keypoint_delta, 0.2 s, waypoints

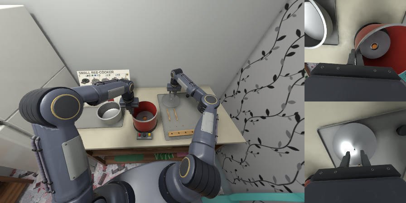R 178 632 649, 0 100 0, 100 0 -1, 32. L -140 561 416, 0 100 -1, 100 0 2, 3. Base. Head -14 47. Camera 1504, 0 74 68, 100 0 0

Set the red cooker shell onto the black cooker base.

R500499500499501501499501501 L501513499496500503505500503 B500499500
